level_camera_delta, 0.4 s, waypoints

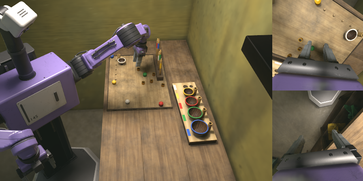R -369 876 442, 0 100 0, 73 0 68, 94. L 1 935 1205, -17 98 -7, -32 1 95, 42. Base. Camera 1058, 0 70 71, 100 0 0

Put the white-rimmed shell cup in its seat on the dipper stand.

R500500500 L390516638496474509500
